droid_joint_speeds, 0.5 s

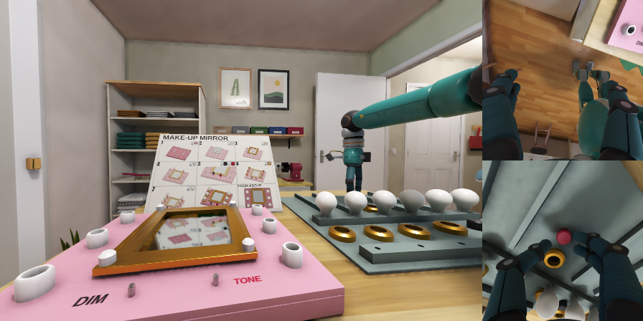R joints 90 80 -66 51 -85 89 -124, 561 -562 53, 0 0 -100, 46 -89 0, 33, tips 0 -26 145, 12 24 147, -12 24 147. L joints 28 120 22 127 -52 91 -40, 320 301 218, 0 0 -100, 0 -100 0, 126, tips 0 75 145, 12 -74 147, -12 -74 147. Torso joints 413. Base. Head -20 2. Camera 185 -31 173, 94 -34 -3, -34 -94 0

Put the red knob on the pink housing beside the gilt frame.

[-0.08, -0.03, 0.00, 0.00, 0.01, -0.09, 0.00, 0.83, 0.000, 0.015, 0.000, 0.000, -0.017, 0.000, 0.000, -0.015, 0.000, 0.00, 0.00, 0.00, 0.00, 0.00, 0.00, 0.00, 0.00, 0.000, 0.000, 0.000, 0.000, 0.000, 0.000, 0.000, 0.000, 0.000, 0.000, 0.000, 0.000, 0.000, 0.00, 0.00]
